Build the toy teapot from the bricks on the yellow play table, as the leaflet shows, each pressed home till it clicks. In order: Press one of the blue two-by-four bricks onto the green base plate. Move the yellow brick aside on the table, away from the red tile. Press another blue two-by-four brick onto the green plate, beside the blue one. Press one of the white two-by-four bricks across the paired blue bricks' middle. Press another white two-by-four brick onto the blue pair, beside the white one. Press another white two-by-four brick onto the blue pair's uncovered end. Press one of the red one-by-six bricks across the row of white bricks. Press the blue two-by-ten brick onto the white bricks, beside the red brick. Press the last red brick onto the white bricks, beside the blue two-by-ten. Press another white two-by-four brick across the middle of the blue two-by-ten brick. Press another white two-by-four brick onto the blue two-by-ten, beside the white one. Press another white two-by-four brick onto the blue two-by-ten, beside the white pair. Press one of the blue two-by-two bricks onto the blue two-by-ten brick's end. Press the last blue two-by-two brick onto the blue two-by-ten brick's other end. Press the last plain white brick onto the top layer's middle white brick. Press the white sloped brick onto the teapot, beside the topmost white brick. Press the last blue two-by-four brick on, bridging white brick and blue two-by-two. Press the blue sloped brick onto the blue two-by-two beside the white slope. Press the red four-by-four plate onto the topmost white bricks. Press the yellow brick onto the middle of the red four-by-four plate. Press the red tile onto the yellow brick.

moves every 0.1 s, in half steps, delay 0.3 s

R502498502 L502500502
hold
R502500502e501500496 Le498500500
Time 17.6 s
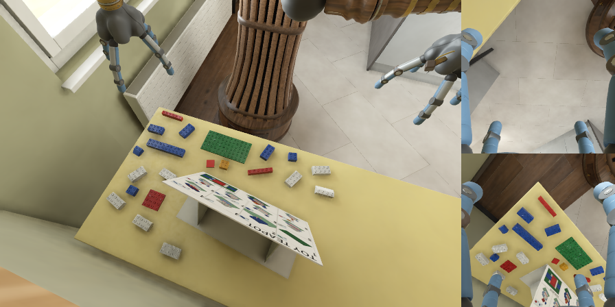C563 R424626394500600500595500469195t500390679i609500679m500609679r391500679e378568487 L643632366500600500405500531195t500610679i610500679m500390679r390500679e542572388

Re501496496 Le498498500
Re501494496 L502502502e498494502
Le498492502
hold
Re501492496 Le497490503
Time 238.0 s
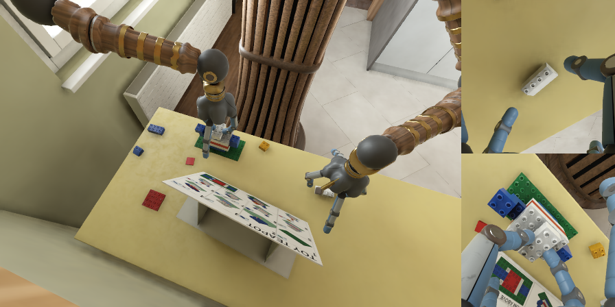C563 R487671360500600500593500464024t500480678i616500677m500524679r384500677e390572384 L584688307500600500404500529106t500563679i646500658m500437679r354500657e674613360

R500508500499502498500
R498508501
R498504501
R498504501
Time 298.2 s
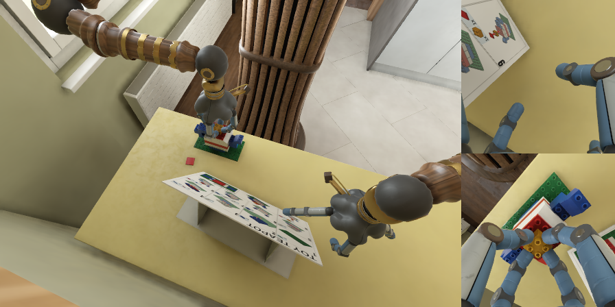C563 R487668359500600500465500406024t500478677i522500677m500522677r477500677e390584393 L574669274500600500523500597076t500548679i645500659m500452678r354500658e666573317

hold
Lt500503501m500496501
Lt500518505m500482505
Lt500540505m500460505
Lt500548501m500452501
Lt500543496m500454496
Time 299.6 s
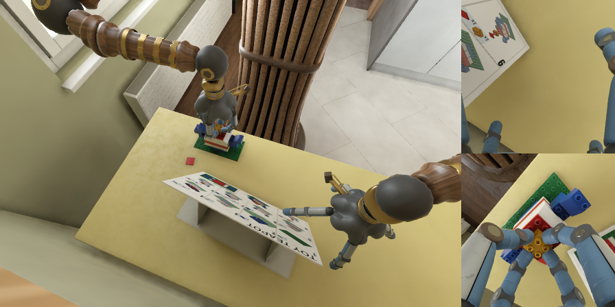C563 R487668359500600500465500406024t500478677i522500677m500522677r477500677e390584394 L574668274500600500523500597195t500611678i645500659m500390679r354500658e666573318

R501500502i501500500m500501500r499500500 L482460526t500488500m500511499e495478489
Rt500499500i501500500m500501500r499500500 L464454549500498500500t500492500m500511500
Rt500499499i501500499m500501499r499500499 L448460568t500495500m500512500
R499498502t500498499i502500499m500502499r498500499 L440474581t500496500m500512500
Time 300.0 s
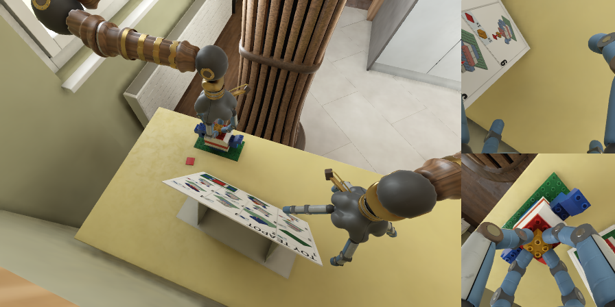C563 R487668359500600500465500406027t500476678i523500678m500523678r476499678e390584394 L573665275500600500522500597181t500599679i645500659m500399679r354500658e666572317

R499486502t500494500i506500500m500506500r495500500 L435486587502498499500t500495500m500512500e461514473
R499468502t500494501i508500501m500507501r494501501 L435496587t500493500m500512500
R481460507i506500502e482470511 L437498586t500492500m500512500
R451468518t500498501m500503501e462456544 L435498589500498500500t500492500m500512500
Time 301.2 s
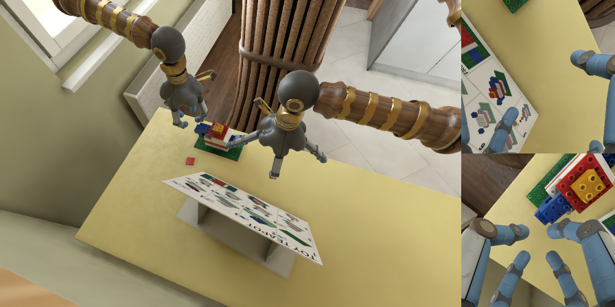C563 R458661368500600500465500406043t500468678i532500679m500532679r468500679e375568421 L531657327500600500518500598113t500573679i645500659m500440679r354500658e634584302

R405506531 L399500526500498500500t500488500m500512491
R404506529 L397500518t500488500m500511488e389512498
R407506530 L397498510t500488499m500512488e394500500
R407508530 L398498506499498502500t500488494m500504494e400496505
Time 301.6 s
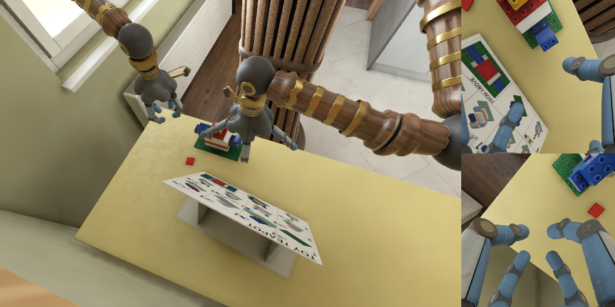C563 R436663374500600500465500406043t500468678i532500679m500532679r468500679e371556443 L509657337501600500517500599085t500559679i645500659m500455677r354500658e608590298

R407508530 L397502504t500488489m500504496e403498510
R407506530 L397510504t500489487m500503498e407498516
R405506531 L401524503499498504500t500490490m500499499e412500520
R405506531 L409542500t500492498i499500500m500508495r502500502
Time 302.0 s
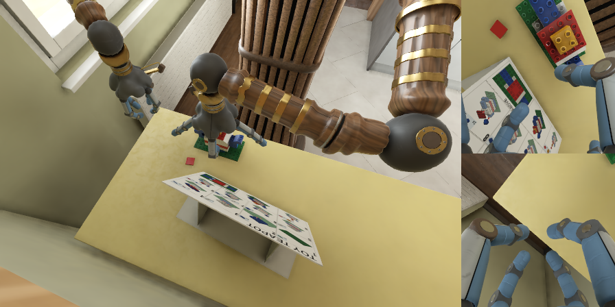C563 R415665381500600500465500406043t500468678i532500679m500532679r468500679e372547461 L485657339502600500515500599057t500543676i645500659m500466665r354500658e583591298

R411506529 L423562501t500503503i501500499m500501500r499500500
R416504525 L446582500499498504500t500501499i502500498
R429502522e504490515 L466592499t500500497e473534530
R449502518e502492508 L485596498t500496496m500501499e486532525
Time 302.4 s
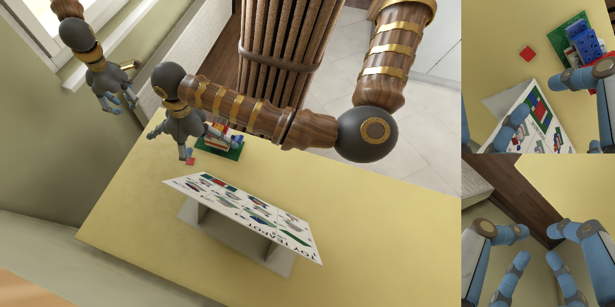C563 R393667387501600500465500406043t500468678i532500679m500532679r468500679e374540472 L463665340502600501514499599042t500531665i643500661m500470661r355500658e562591303

R472500512 L497584497t500493496i501500499m500512494r502500502e496532522
R491498505 L504564499499500502500t500500499i503500497m501500500r499500499e501528518
L503536497t500500499i503500498m500503499r500500499e501516510
L504514499t500502501i505500496m500493503r498500498
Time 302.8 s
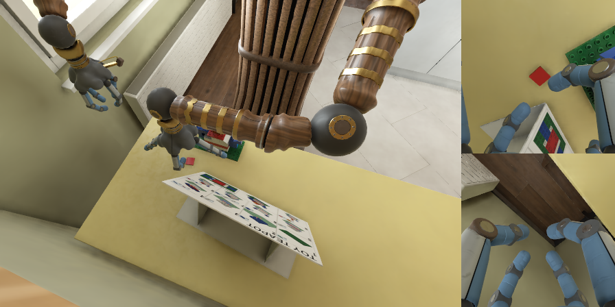C563 R378668392500600500465500406043t500468678i532500679m500532679r468500679e376538477 L456685340501600501513499599042t500532663i643500661m500470662r355500659e555598310

Lr497500497
Li502500498
hold
Li502500498
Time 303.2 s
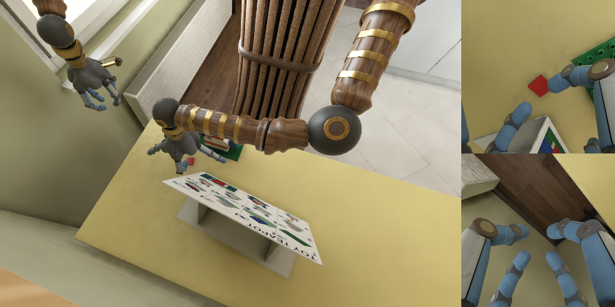C563 R378668392500600500465500406043t500468678i532500679m500532679r468500679e376537477 L456692340501600500513500599039t500531662i645500658m500472661r358500661e555602313

hold
R504498499
L504498499
R504498501
hold
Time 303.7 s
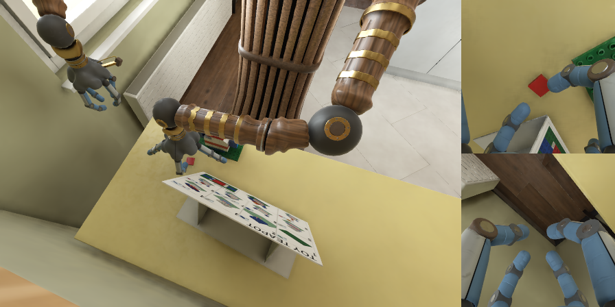C563 R378668392500600500465500406043t500468678i532500679m500532679r468500679e376537477 L456692340500600500513500599042t500531663i644500659m500469662r357500660e555602313

hold
L504498486500502500500t500503500m500497500
L507498473t500506505m500491508
L505498480501502502500t500513515m500487515
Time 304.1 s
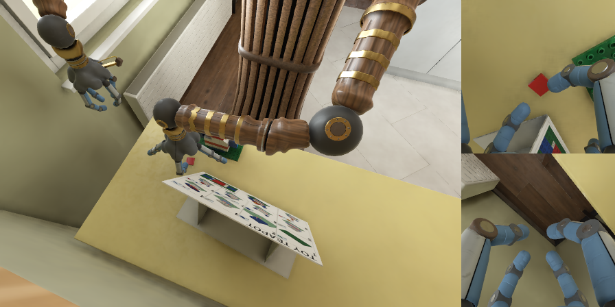C563 R378668392500600500465500406043t500468678i532500679m500532679r468500679e376537477 L456692340500600500513500599042t500531663i644500659m500469662r357500660e555602313

Lt500512515m500491512
L502502499m500493509
L502506501
L502510501t500502501
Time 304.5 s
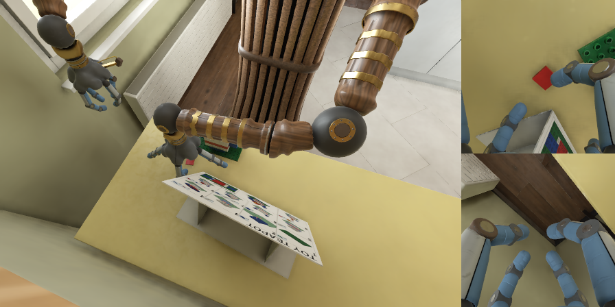C563 R378668392500600500465500406043t500468678i532500679m500532679r468500679e376537477 L457692336500600500514500599062t500540673i644500659m500459673r357500660e557602312

L502512501t500501500
L502510501
L502506499
L502502491
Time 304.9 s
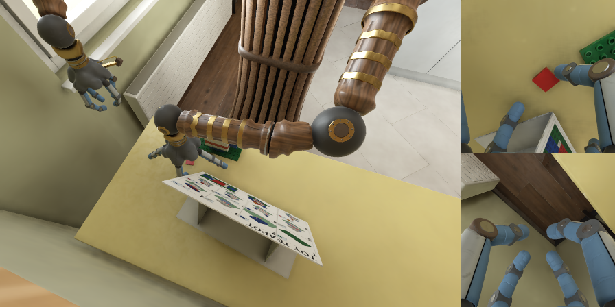C563 R378668392500600500465500406043t500468678i532500679m500532679r468500679e376537477 L457694336500600500514500599072t500546679i644500659m500454679r357500660e557603312

L500500485
L499498482e493490498
L499496482
L501490489
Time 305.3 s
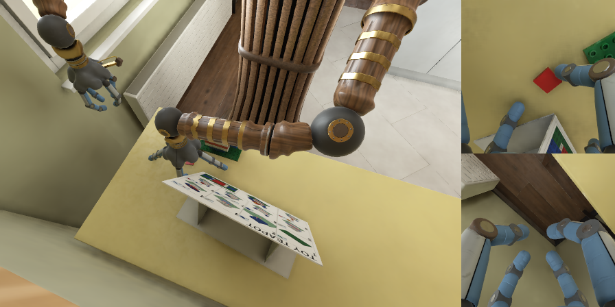C563 R378668392500600500465500406043t500468678i532500679m500532679r468500679e376537477 L457696334500600500514500599072t500546679i644500659m500454679r357500660e557603313

L502482499
L504480515
L506486529
L506494529
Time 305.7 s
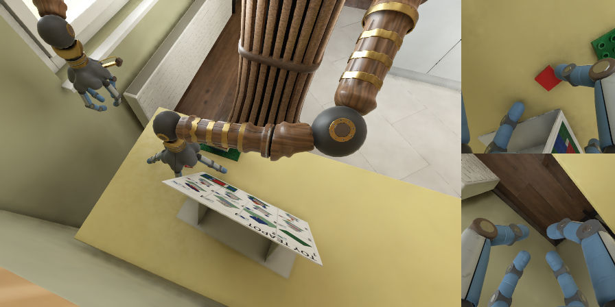C563 R378668392500600500465500406043t500468678i532500679m500532679r468500679e376537477 L456694331500600500514500599072t500546679i644500659m500454679r357500660e557602312

L506498521
L503498512
hold
L502498501
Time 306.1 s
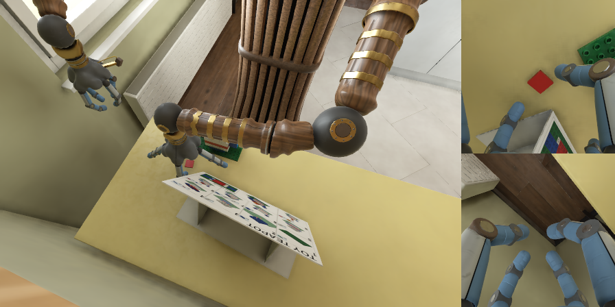C563 R378668392500600500465500406043t500468678i532500679m500532679r468500679e376537477 L457692336500600500514500599072t500546679i644500659m500454679r357500660e557602312

hold
Lt500497496i502500498m500503496r498500498
L502500501t500492490m500508489
Lt500489486m500512484
Lt500489488m500511488r497500497
L502502501t500493497i502500498m500503499r497500497e489494499
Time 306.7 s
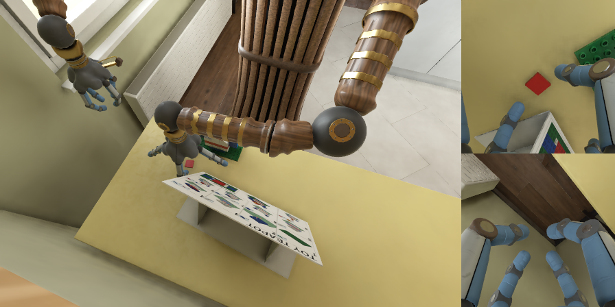C563 R378668392500600500465500406043t500468678i532500679m500532679r468500679e376537477 L457692337500600500514500599071t500545678i644500659m500455678r357500660e557602312

L502518501t500493497i499500500m500511496r500500499
L502532499t500503502i503500497m500502499r496500496
L502532499500498500500t500503497m500501497
L502522501t500502499m500497500
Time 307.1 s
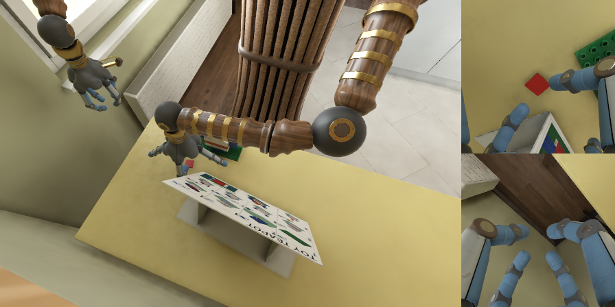C563 R378668392500600500465500406043t500468678i532500679m500532679r468500679e376537477 L457693337500600500514500599045t500532664i643500660m500467664r358500661e557602312

L502514501t500498498
L502506501t500496499i502500498m500508495r497500497
Lt500501500i504500497m500499500r495500496
L501500502t500498499i503500497m500503499r496500496
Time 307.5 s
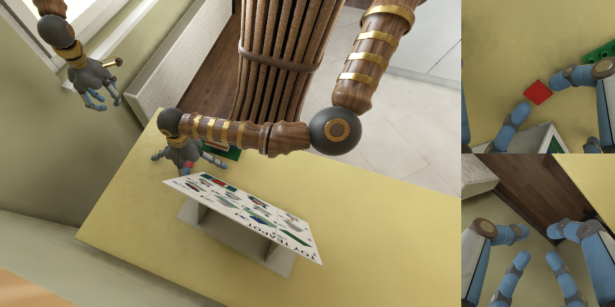C563 R378668392500600500465500406043t500468678i532500679m500532679r468500679e376537477 L457699337500600500513500599044t500534663i642500661m500470663r359500662e556605314

Lt500500501i505500496m500496502
Li502500498r495500496
Lt500498501m500501502
Lt500495500m500504501r495500495
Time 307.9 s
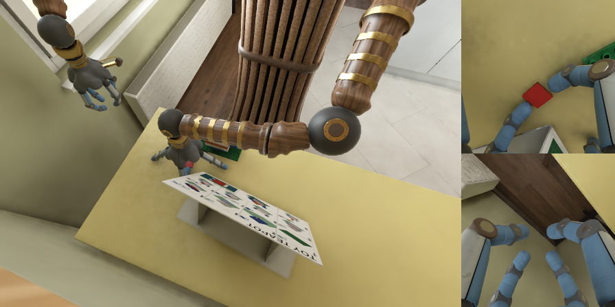C563 R378668392500600500465500406043t500468678i532500679m500532679r468500679e376537477 L457700337500600500513500599040t500531662i644500660m500472661r358500661e556605314

Lt500495500
Lt500495500m500505500
Lt500496500m500505500
Lt500496500
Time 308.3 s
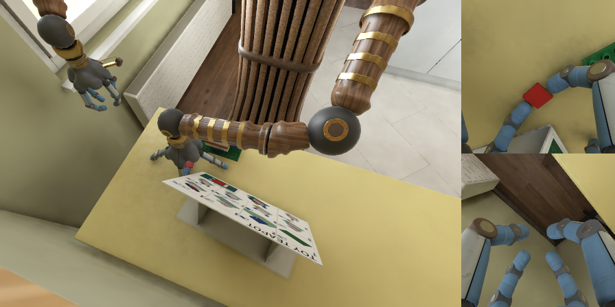C563 R378668392500600500465500406043t500468678i532500679m500532679r468500679e376537477 L457700337500600500513500599037t500528663i646500658m500472663r357500660e556605314

Lt500501500m500501500
Lt500499499i498500502m500503498r496500497
Lt500498498i492500506m500505497r501500500
L502492501m500504497r504500503
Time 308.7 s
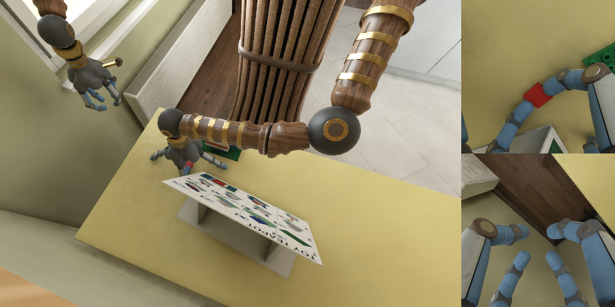C563 R378668392500600500465500406043t500468678i532500679m500532679r468500679e376537477 L457700337500600500513500599027t500523663i646500658m500477663r359500662e556605314

L502482501i492500506m500504498r507500505
L502470499t500497499i492500506r508500506
L502460499500502500500i492500505r508500506e494478487
L502448499500504500500i492500505r508500505
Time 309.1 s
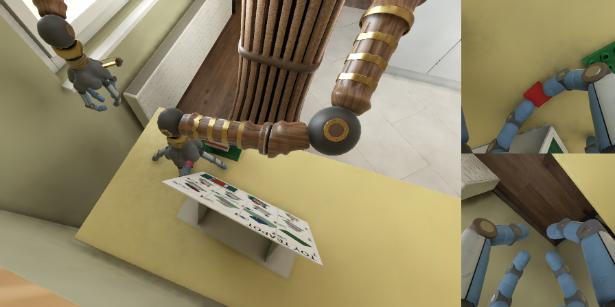C563 R378668392500600500465500406043t500468678i532500679m500532679r468500679e376537477 L457699337500600500513500599025t500523662i638500663m500478662r361500664e556605314

L502436501500506500500i492500505m500504498r507500504
L502424501500508500500i494500504r505500503e495466481
L505416505499508498500t500497498i494500504r506500503e494460479
L513408509499508498500i495500503r505500503e498460478
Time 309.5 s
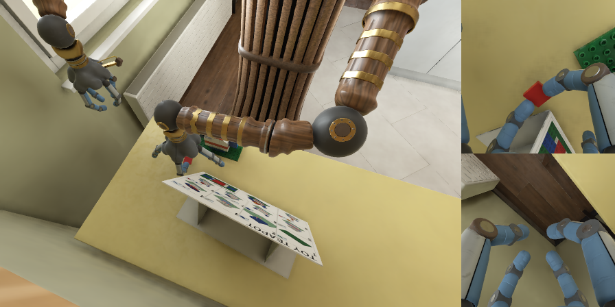C563 R378668392500600500465500406043t500468678i532500679m500532679r468500679e376537477 L457689337500600500515500599025t500522663i629500669m500478662r371500670e557601311

L523406516502510499500e506464478
L542422530502510499500e517472479
L560442545499510498500
L574472556499510498500
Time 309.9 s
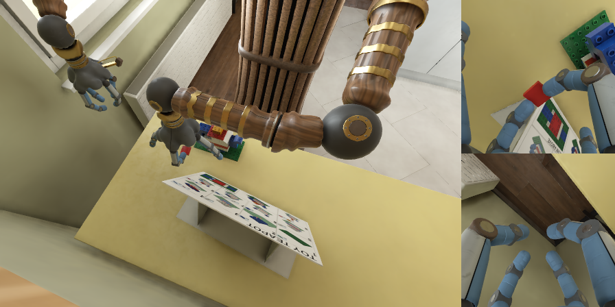C563 R378668392500600500465500406043t500468678i532500679m500532679r468500679e376537477 L459670338500600500522501598025t500522662i623500674m500478662r377500674e558593306

L579496559501510498500e538514496
L576514558501510498500e535518499
L568522552501508498500e532520502
L552520539e522518504
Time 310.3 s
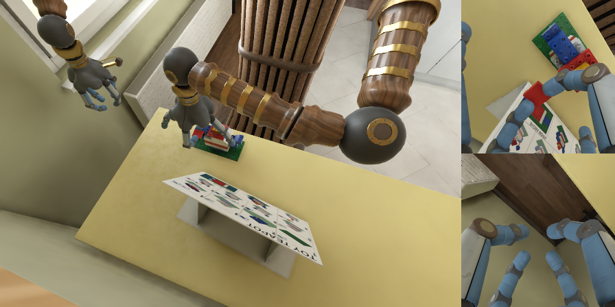C563 R378668392500600500465500406043t500468678i532500679m500532679r468500679e376537477 L472660348499600499530501596025t500522662i622500674m500478662r378500674e565590302

L534512526e513510503
L518506514e502506501
L505502505500502500500
hold
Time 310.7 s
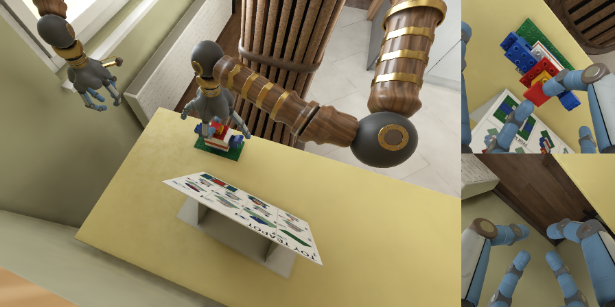C563 R378668392500600500465500406043t500468678i532500679m500532679r468500679e376537477 L485664358500600500534500594025t500522662i622500674m500478662r378500674e573594302

hold
L504504499501500498500
L506508498
L504508499501498498500
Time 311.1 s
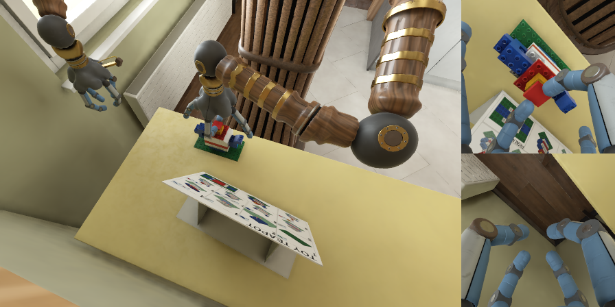C563 R378668392500600500465500406043t500468678i532500679m500532679r468500679e376538477 L486665359500600500535500594025t500522662i622500674m500478662r378500674e573595302

L502506501
L501502502500500500500
L500500500
L502500499
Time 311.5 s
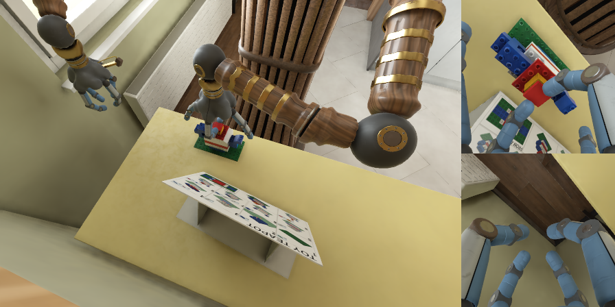C563 R378668392500600500465500406043t500468678i532500679m500532679r468500679e376538477 L487666359502600501534499594025t500522662i622500674m500478662r378500674e574596302

L506500498
L507500502
L505500505
L502500506
L497500505
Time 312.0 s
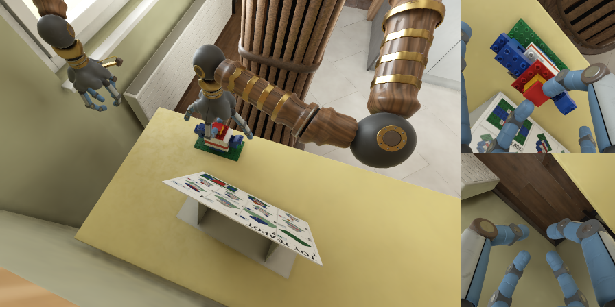C563 R378668392500600500465500406043t500468678i532500679m500532679r468500679e376538477 L487667359502600501534499594025t500522662i622500674m500478662r378500674e574596302

L496500501
L499500496
L503502497
L506504500
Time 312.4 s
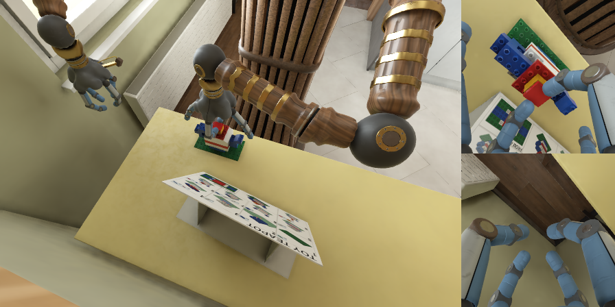C563 R378668392500600500465500406043t500468678i532500679m500532679r468500679e376538477 L487667359502600501534499594025t500522662i622500674m500478662r378500674e573596303

L504510501
L504514501
L504514501
L504514501
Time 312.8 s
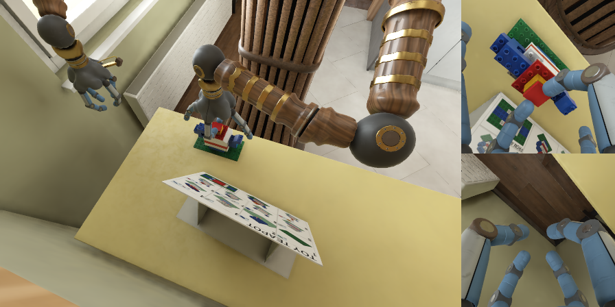C563 R378668392500600500465500406043t500468678i532500679m500532679r468500679e376538477 L486667359501600501534499594025t500522662i622500674m500477662r378500674e574596303

hold
L504510501
L504504501
L504500501
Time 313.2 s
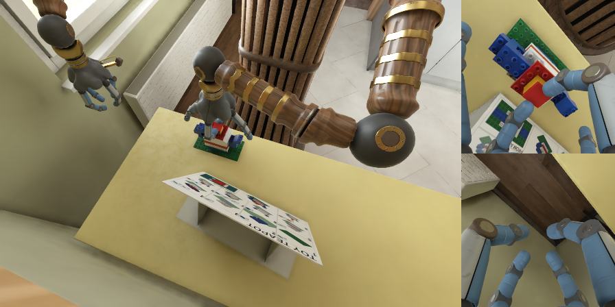C563 R378668392500600500465500406043t500468678i532500679m500532679r468500679e376538477 L486668359501600501534499594026t500522661i622500674m500477661r378500674e574597303

L504500501
R502496501 L504500501
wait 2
Lt500498499m500504498r501500500
L502498501t500499500m500501500r501500500
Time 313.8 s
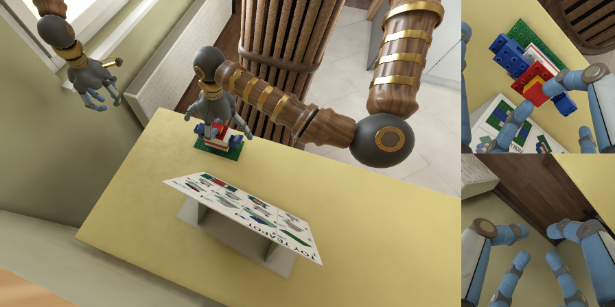C563 R378668392500600500465500406043t500468678i532500679m500532679r468500679e376538477 L486668359501600501534499594025t500522662i622500674m500477662r378500674e574597303

Lt500501500m500499500r499500500
L502498501t500502500m500498500r499500500
L502496501t500503500m500497500
L504494499t500504500i503500498m500496500r498500499
L506484498t500508500i513500492m500492500r487500492e498486494
L512470497i516500490r485500490
L537458490t500506501i518500488m500494501r482500487
